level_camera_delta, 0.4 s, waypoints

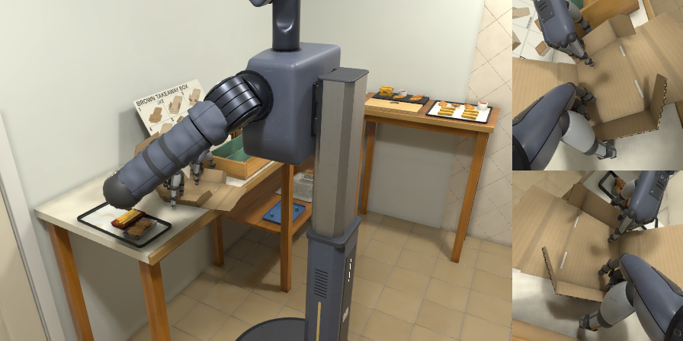R -206 707 1455, 9 99 14, -58 17 -80, 55, tips 15 -2 124, 14 92 126, 6 43 74, -10 40 66, -21 39 60. L -282 708 1286, -2 99 -16, -10 -16 -98, 59, tips 15 3 125, 15 -98 125, 6 -43 75, -10 -40 66, -21 -39 59. Base. Camera 1591, -1 43 90, 100 2 0

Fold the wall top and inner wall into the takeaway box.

R505505470500510499502t500500501i502506499m500500500r500500500l500500500 L490505480499510500498t500500500i500504501m500500500r500500500l501500500 B500500500
